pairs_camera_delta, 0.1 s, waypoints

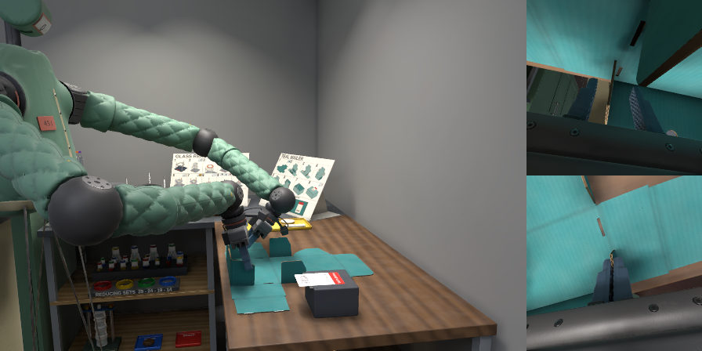R -43 254 1220, 27 95 16, 4 15 -99, 2. L -71 240 1444, -65 76 1, 15 14 -98, 45. Base. Camera 503, -2 -99 -15

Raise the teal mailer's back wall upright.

R: position x=+2 y=+2 z=+0 rotation rx=-0.1 ry=-0.2 rz=+1.6 grip=-2 | L: position x=+90 y=-23 z=+7 rotation rx=-0.2 ry=-0.4 rz=+0.7 grip=+4 | base forward=+0 left=+0 turn_left=+0.0
